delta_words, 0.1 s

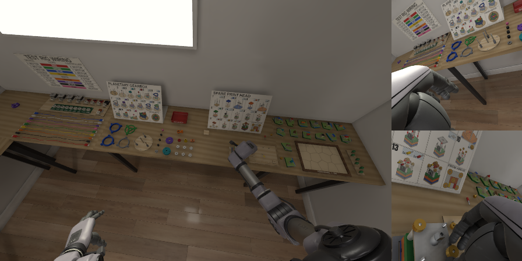R 317 855 375, 0 100 -1, 74 0 67, 19, tips 14 33 124, 22 66 125, 5 66 126, -12 43 55, -28 40 51. L -380 690 -34, 0 100 0, 47 0 -88, 96, tips 15 12 123, 26 -105 124, 5 -106 125, -16 -106 122, -40 -102 103. Base. Head -28 58. Camera 961, 0 85 53, 100 0 0

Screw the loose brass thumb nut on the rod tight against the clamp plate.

R down 2 near 1 ccw 27 tipleft 1 open 3t500497500i500500500m500500500r500498505l500499503 L right 0 tipaway 0 B500500500
